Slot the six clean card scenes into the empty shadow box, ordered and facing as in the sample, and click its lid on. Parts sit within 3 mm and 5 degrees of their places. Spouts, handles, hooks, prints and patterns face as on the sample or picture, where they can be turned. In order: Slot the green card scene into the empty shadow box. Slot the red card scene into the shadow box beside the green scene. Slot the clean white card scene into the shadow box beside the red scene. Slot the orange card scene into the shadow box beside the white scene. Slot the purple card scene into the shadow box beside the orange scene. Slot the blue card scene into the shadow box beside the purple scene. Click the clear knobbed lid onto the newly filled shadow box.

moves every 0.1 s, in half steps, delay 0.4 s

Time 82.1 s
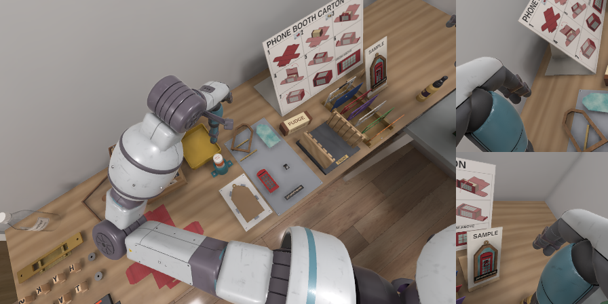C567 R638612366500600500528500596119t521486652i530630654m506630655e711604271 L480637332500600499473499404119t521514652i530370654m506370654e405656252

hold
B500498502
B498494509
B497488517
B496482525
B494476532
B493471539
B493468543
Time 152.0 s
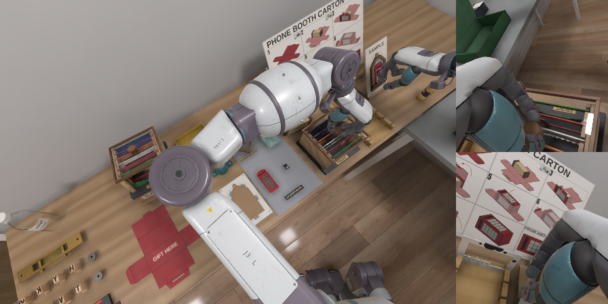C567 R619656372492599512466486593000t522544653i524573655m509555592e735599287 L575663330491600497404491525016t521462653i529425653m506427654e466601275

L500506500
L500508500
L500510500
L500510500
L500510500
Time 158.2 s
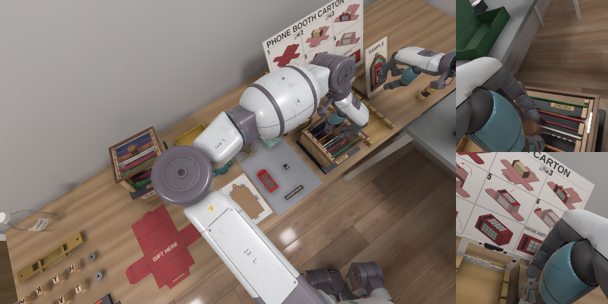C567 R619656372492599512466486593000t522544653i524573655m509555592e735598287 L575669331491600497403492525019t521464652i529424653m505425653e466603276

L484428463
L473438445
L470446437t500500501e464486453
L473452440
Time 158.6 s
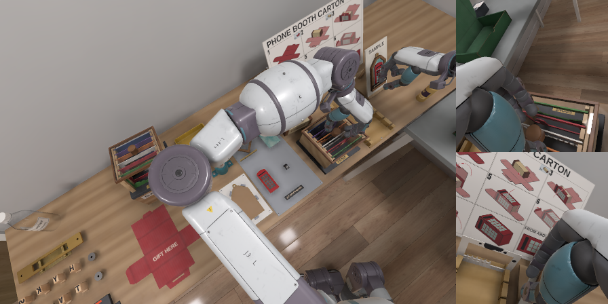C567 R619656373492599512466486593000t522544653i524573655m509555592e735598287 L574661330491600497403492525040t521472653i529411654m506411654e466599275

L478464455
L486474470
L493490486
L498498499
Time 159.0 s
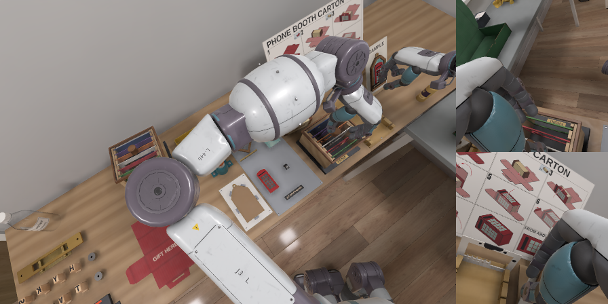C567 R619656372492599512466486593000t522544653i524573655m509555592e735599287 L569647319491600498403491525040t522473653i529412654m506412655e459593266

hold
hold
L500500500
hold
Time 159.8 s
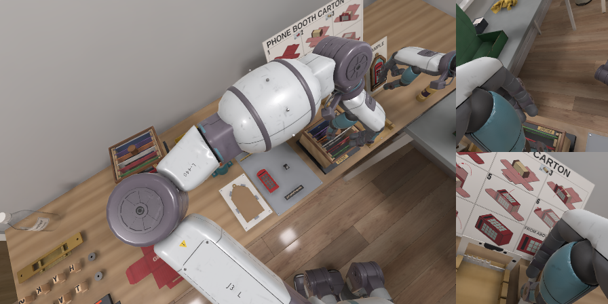C567 R619656372492599512466486593000t522544653i524573655m509555592e735599287 L566641312491600497403492525040t521473654i529412654m506412655e455592260

hold
hold
hold
hold
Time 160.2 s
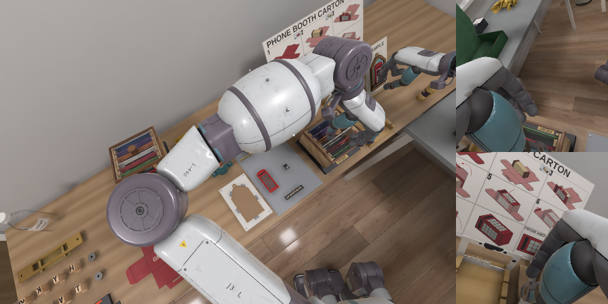C567 R619656372492599512466486593000t522544653i524573655m509555592e735599287 L566641312491600497403492525040t521473654i529412654m506412655e455592260

hold
hold
hold
hold
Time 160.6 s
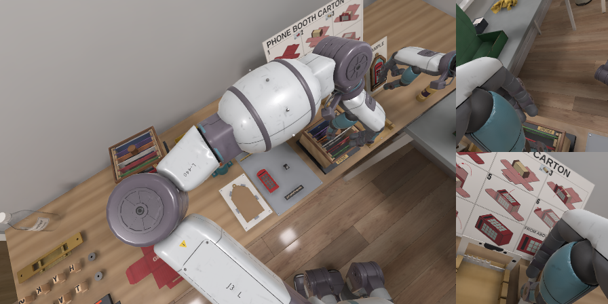C567 R619656372492599512466486593000t522544653i524573655m509555592e735599287 L566641312491600497403492525040t521473654i529412654m506412655e455592260

done
